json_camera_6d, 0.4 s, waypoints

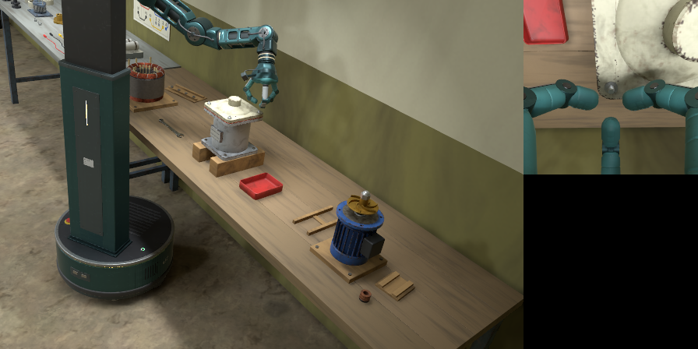R -5 -251 1868, -14 85 51, -13 -52 84, 26, tips 0 -22 137, 18 11 136, -18 10 136. Base. Camera 986, 13 -85 -51
{"arm": {"position": [-0.005, -0.251, 1.868], "rotation": [-0.981, -0.054, -0.184, -0.129, -0.522, 0.843], "gripper": 0.026, "thumb": [0.000, -0.022, 0.137], "index": [0.018, 0.011, 0.136], "middle": [-0.018, 0.010, 0.136]}, "base": [0.000, 0.000, 0.000]}

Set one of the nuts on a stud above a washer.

{"arm": {"position": [0.003, -0.309, 1.924], "rotation": [-0.972, -0.019, -0.236, -0.189, -0.534, 0.824], "gripper": 0.026, "thumb": [0.000, -0.022, 0.137], "index": [0.017, 0.010, 0.136], "middle": [-0.018, 0.011, 0.137]}, "base": [0.000, 0.000, 0.000]}
